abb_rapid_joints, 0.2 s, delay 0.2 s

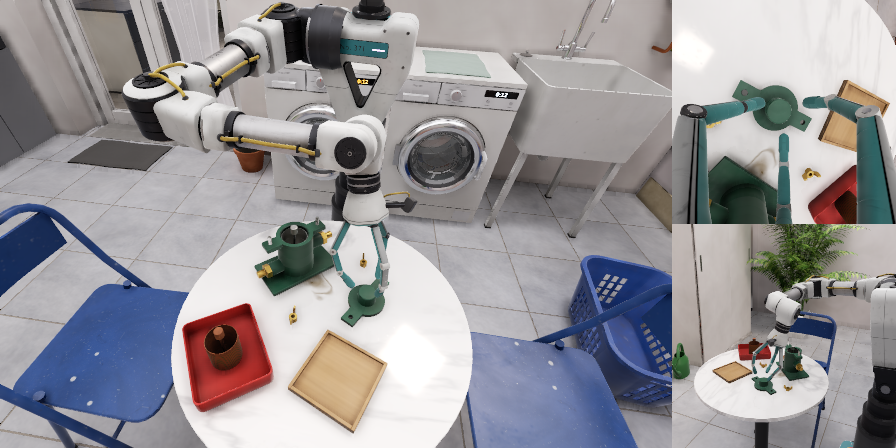R joints 89 17 -90 108 -113 79 -66, 469 126 61, 25 20 -95, 91 -38 16, 58, tips 0 -35 199, 31 17 199, -31 18 199. Torso joints 247. Camera 911 157 594, -73 -18 -65, -27 96 4
MoveAbsJ [89.4,17.1,-90.1,108.2,-113.3,79.1,-66.2], vmax, fine, tool0;
g_MoveTo 57.8;
Set_thumb [0.0,-35.4,199.0];
Set_index [30.5,17.4,199.2];
Set_middle [-30.8,17.6,199.1];
Set_torso [247.3];

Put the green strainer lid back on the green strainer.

MoveAbsJ [88.1,17.1,-91.2,107.6,-114.9,77.9,-66.3], vmax, fine, tool0;
g_MoveTo 57.9;
Set_thumb [0.0,-35.5,199.0];
Set_index [30.6,17.3,199.2];
Set_middle [-30.8,17.7,199.0];
